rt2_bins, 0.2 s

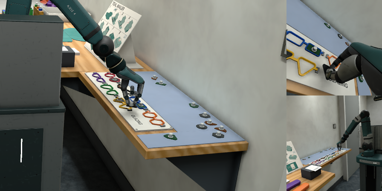R -14 -413 52, -1 -4 -100, -21 -98 4, 2, tips 16 34 125, 16 57 126, 7 45 63. Base. Camera -1549 193 653, 87 -37 -33, -35 -93 11

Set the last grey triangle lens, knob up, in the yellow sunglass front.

0 128 128 128 128 128 128 255 128 128 128 128 128 128 128 128 128 162 128 128
